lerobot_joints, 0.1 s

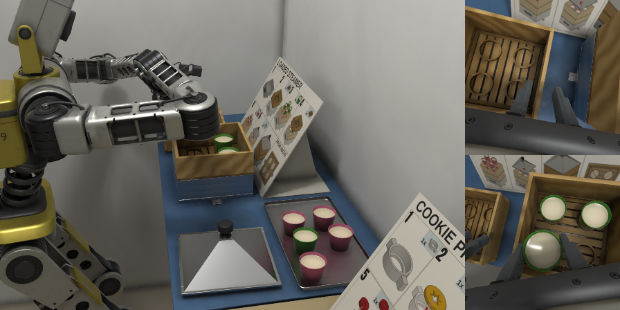R joints 95 23 -83 120 -111 93 84, 416 -17 164, 48 8 -87, 18 -98 0, 55. L joints 65 46 -61 128 -123 93 57, 436 140 114, 47 -12 -87, -24 -97 0, 34. Torso joints 388. Base. Camera 41 -1217 703, 34 83 -45, 93 -38 0
{"right_j1.pos": 94.7, "right_j2.pos": 23.3, "right_j3.pos": -83.4, "right_j4.pos": 119.5, "right_j5.pos": -111.5, "right_j6.pos": 93.1, "right_j7.pos": 84.4, "right_grip.pos": 50, "left_j1.pos": 65.2, "left_j2.pos": 46.4, "left_j3.pos": -61.2, "left_j4.pos": 127.8, "left_j5.pos": -122.7, "left_j6.pos": 93.2, "left_j7.pos": 57.1, "left_grip.pos": 31, "t1.pos": 388.1, "forward.pos": 0.0, "left.pos": 0.0, "turn_left.pos": 0.0}

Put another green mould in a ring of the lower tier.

{"right_j1.pos": 91.9, "right_j2.pos": 23.2, "right_j3.pos": -86.2, "right_j4.pos": 120.3, "right_j5.pos": -115.7, "right_j6.pos": 91.6, "right_j7.pos": 86.0, "right_grip.pos": 47, "left_j1.pos": 65.2, "left_j2.pos": 46.4, "left_j3.pos": -61.1, "left_j4.pos": 127.8, "left_j5.pos": -122.7, "left_j6.pos": 93.2, "left_j7.pos": 57.1, "left_grip.pos": 31, "t1.pos": 388.2, "forward.pos": -0.1, "left.pos": 0.0, "turn_left.pos": 0.0}
